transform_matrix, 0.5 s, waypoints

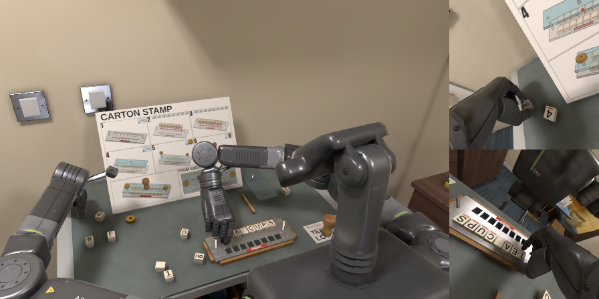R 421 55 37, -3 1 -100, -100 3 3, 15, tips 15 26 124, 15 68 125, 7 44 66, -10 43 58, -22 41 52. L 656 401 33, 4 0 -100, -99 -16 -4, 5, tips 15 -33 125, 15 -62 125, 7 -43 72, -10 -40 64, -21 -39 58. Base. Camera -206 332 723, 78 -34 -52, -38 -92 4
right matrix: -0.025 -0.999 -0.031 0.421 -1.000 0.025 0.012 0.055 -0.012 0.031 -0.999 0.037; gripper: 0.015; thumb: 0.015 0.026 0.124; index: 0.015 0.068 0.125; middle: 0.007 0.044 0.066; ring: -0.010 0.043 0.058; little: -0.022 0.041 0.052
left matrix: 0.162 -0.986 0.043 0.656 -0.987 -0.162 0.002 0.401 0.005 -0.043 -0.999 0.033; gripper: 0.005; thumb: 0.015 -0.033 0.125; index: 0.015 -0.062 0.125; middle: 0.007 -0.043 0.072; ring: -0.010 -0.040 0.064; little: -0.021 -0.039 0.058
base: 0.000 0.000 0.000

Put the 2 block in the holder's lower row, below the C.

right matrix: -0.078 -0.997 -0.030 0.425 -0.997 0.077 0.013 0.045 -0.010 0.031 -0.999 0.069; index: 0.015 0.067 0.126; middle: 0.007 0.043 0.074; ring: -0.010 0.041 0.065; little: -0.021 0.039 0.059
left matrix: 0.009 -0.999 0.046 0.631 -1.000 -0.009 0.002 0.362 -0.002 -0.046 -0.999 0.084; gripper: 0.000; thumb: 0.016 -0.044 0.121; index: 0.017 -0.051 0.121; middle: 0.007 -0.044 0.066; ring: -0.010 -0.040 0.058; little: -0.021 -0.039 0.053
